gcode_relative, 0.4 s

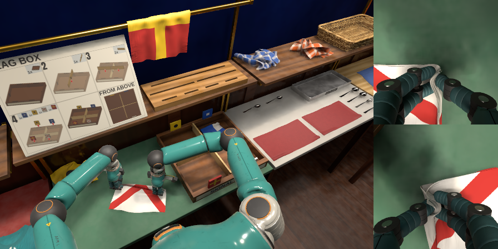R 451 -87 804, -1 1 -100, -79 62 1, 0, tips 0 -9 146, 12 5 148, -12 4 147. L 569 67 804, 1 -1 -100, 79 -61 1, 0, tips 0 8 146, 12 -8 148, -12 -6 147. Base. Camera -80 83 1795, 61 -35 -71, -48 -88 2

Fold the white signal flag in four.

T1 G91 G1 X0.0 Y0.0 Z0.0 A0.0 B0.0 C0.0 S40.8
T1 M100 (thumb) 0.0 -52.5 18.1
T1 M100 (index) 0.0 48.6 13.0
T1 M100 (middle) 0.0 48.4 12.3
T2 G91 G1 X0.0 Y0.0 Z0.0 A0.0 B0.0 C0.0 S40.9
T2 M100 (thumb) 0.0 52.1 18.7
T2 M100 (index) 0.0 -47.4 12.4
T2 M100 (middle) 0.0 -47.3 12.8
